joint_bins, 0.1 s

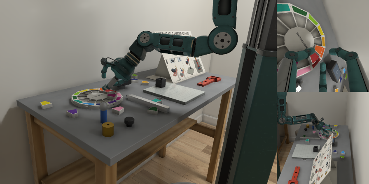R joints 9 -14 106 26 -61 54, 452 -51 63, 67 -36 -65, -6 -90 43, 48, tips 0 -34 153, 25 15 151, -29 17 153. Torso joints 775. Base. Camera 163 774 317, 18 -93 -32, -98 -20 5

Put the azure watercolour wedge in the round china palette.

133 130 133 124 113 117 89 128 128 128 128 128 128 128 128 128 128 128 128 128
